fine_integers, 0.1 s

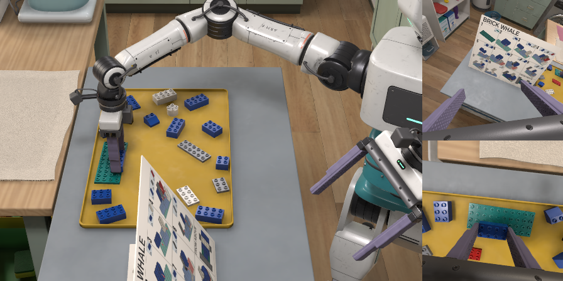R 327 -697 37, 0 0 -100, -89 -46 0, 62. L 541 -53 323, 38 -53 -76, -51 -81 30, 128. Base. Camera 1401 172 1185, -68 -38 -62, -49 87 1
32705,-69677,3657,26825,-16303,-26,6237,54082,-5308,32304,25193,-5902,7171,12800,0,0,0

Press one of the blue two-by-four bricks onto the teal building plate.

32875,-70069,3582,26821,-16306,-28,5240,54071,-5280,32301,25192,-5901,7174,12800,-7,-1,-5
